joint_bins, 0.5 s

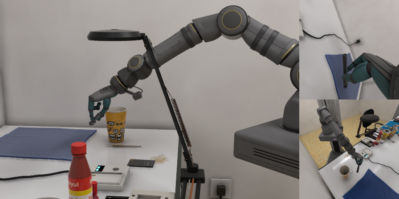R joints -24 52 16 72 27 11 -70, 564 395 870, 33 6 -94, 35 92 18, 1, tips 13 29 105, 13 49 106, 5 37 54. Torso joints 511. Camera -458 1012 1179, 75 -62 -21, -64 -77 0

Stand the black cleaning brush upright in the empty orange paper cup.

154 126 119 88 153 203 197 0 128 128 128 128 128 128 128 128 128 128
